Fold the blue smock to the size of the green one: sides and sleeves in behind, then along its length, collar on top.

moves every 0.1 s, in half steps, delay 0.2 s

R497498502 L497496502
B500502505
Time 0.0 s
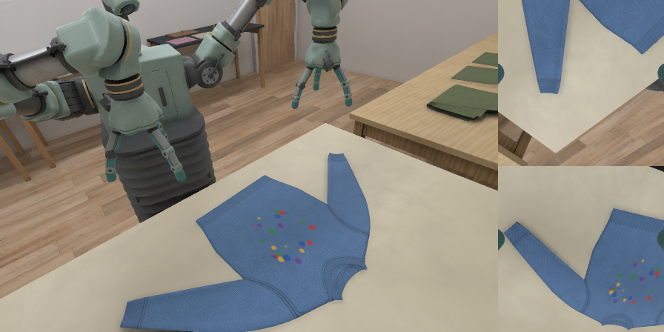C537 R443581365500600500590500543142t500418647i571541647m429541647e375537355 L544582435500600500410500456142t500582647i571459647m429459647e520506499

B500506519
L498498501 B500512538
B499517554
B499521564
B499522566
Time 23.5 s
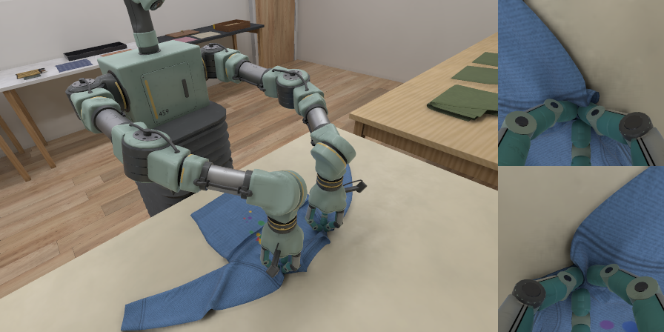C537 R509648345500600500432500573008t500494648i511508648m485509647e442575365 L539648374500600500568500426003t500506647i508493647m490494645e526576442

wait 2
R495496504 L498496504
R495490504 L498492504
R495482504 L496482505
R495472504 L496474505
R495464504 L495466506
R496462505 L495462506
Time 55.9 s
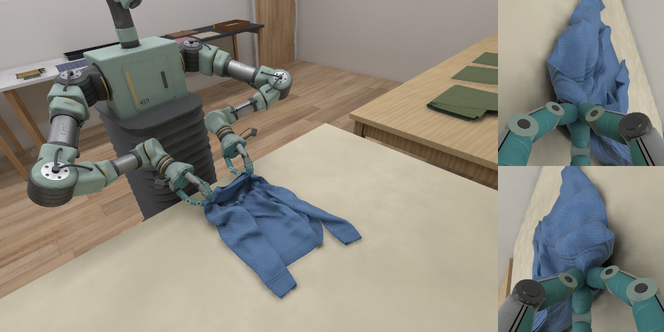C537 R458640400576541449472591531003t500496647i509509647m490507645e376596374 L489640428544542421529410469001t500505647i506492647m491494645e521597508

R480502517500480490500 L482502520490520500500
R477502519501476487500 L480502524486524501500
R474502521499474486500 L477502526486528501500
R474502521499472486500 L477502526486528501500
R474504521499472486500e439500494 L477502526486528501500
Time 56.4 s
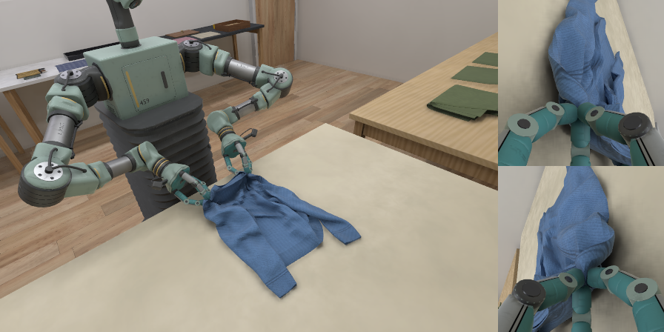C537 R456640402581538456473592529003t500496647i509509647m490507645e372594373 L486640430538538415526408471001t500505647i506492647m491494645e522596512

R474504521501472484500e430508496 L479504525487528502500e508496556
R474506521499474486500e427516501 L479504525487526502500e507506561
R477504519501478487500e438512503 L481504521488522501500e505514558
R483502514499482491500e452510502 L486502518491518501500e498510546
R490500510
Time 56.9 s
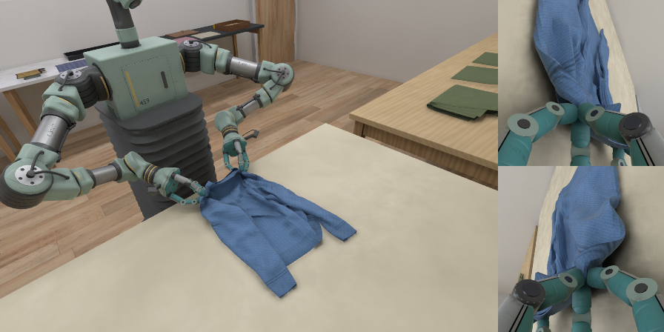C537 R452641406591529471478594524003t500496647i509509647m490507645e360594372 L482641435521530407522406475001t500505647i506492647m491494645e525595522

hold
hold
hold
hold
hold
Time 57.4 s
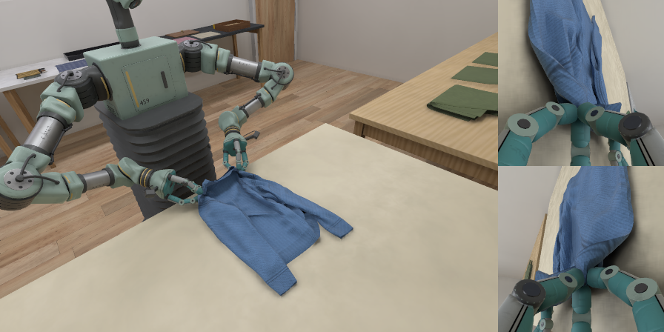C537 R450642408594526478479595522003t500496647i509509647m490507645e354596372 L480642437513526404521405477001t500505647i506492647m491494645e525596528

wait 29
Rt500523484i474481478m523486482 Lt500479486i475519478m523514483
Rt500511491i484487487m514491490 Lt500490492i486513487m514509490
Rt500489498i503498496m497501498 Lt500510498i505502496m497499498
Rt500476501i515505500m486508502 Lt500521500i518494500m486492502
Rt500478500i518508501m484510503 Lt500520500i521492501m483490502
Rt500482500 Lt500517501i517491503m485491503
Rt500494500i507504501m494504501 Lt500507501i507496501m493496501
Rt500499500m498501500 Lm499499501
